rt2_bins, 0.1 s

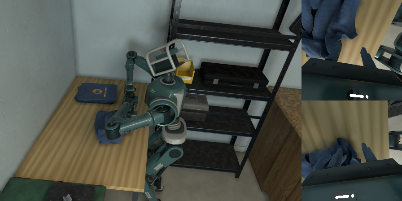R 269 -184 880, -7 -25 -97, -100 2 7, 58. L 261 53 902, -3 -11 -99, -100 0 3, 57. Base. Camera 151 1404 2025, -2 -83 -55, -99 -4 9

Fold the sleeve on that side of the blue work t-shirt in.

0 132 125 131 128 127 128 121 133 134 134 130 127 128 116 128 128 128
